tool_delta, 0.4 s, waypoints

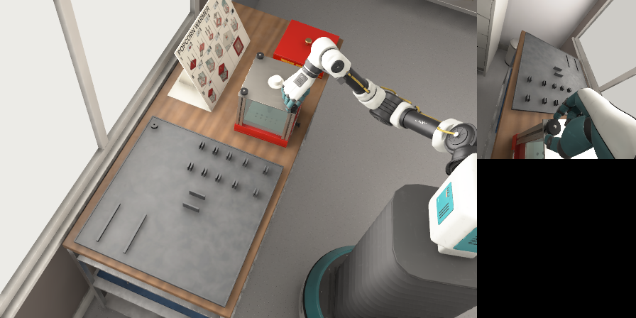R 296 1348 1024, 0 100 0, -76 0 -65, 16, tips 15 25 125, 15 69 125, 6 44 69, -10 41 63, -22 41 56. Base. Camera 1583, 7 86 51, 100 -8 0

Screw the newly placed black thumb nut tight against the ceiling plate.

R500500500500500500487t484510500i516490500m500500500r500500500l500500499 B500500500
